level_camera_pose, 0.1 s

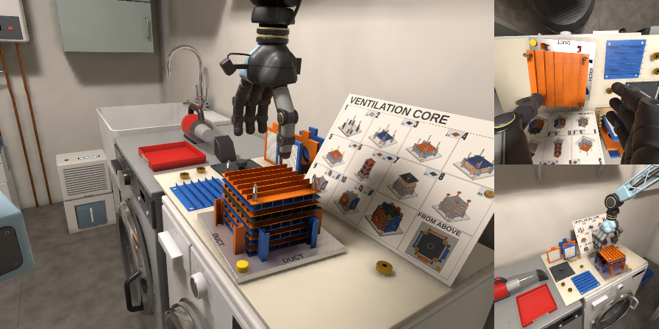R 45 180 644, -1 100 4, -43 -4 90, 122, tips 0 -74 176, 30 71 179, 0 72 178, -30 71 178. Base. Camera 402, 1 36 93, 100 -3 0
R511545411499600504457496590122t500500500i500500500m500500500r500500500 B500500500

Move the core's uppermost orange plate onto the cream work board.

R512546403499600502458498591123m500501500
